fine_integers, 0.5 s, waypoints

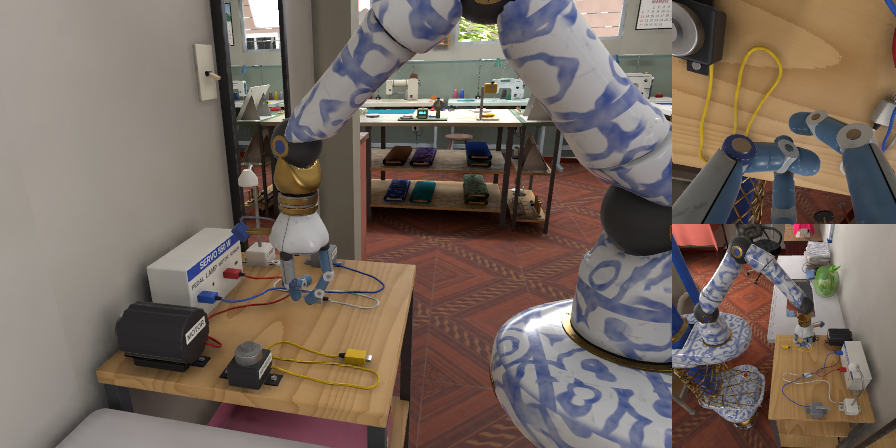R 526 -37 86, 4 -1 -100, -24 -97 0, 16, tips 0 21 120, 12 6 146, -12 7 146. Base. Camera 298 601 448, 24 -91 -33, -97 -24 -3
52636,-3661,8610,31134,-3711,590,1650,0,2109,11977,1226,646,14624,-1209,665,14641,0,0,0

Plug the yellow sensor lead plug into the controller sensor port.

50203,-2435,8747,30809,7045,-2060,1669,0,2067,11906,1250,641,14628,-1247,626,14630,-5,0,0
